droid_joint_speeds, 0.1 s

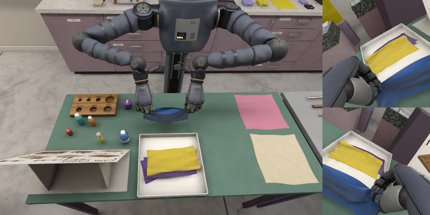R joints 71 65 -79 128 47 -65 74, 492 -199 155, 4 19 -98, 100 -1 4, 0, tips 16 47 121, 19 62 125, 4 60 124, -12 51 119, -28 58 110. L joints 93 21 -102 116 46 -75 107, 493 -31 156, 3 -19 -98, -100 1 -4, 0, tips 16 -47 121, 16 -60 125, 4 -55 123, -12 -51 121, -28 -55 109. Torso joints 739. Base. Camera 978 -198 826, -59 6 -80, 6 100 3

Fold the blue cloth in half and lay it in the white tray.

[-0.01, 0.02, 0.00, 0.01, -0.01, 0.02, 0.00, 1.00, 0.000, 0.000, 0.000, 0.000, 0.000, 0.000, 0.000, 0.000, 0.000, 0.000, 0.000, 0.000, 0.000, 0.000, 0.000, 0.00, -0.01, 0.00, -0.01, 0.00, -0.01, 0.00, 1.00, 0.000, 0.000, 0.000, 0.000, 0.000, 0.000, 0.000, 0.000, 0.000, 0.000, 0.000, 0.000, 0.000, 0.000, 0.000, 0.001, 0.000, 0.000, 0.00]
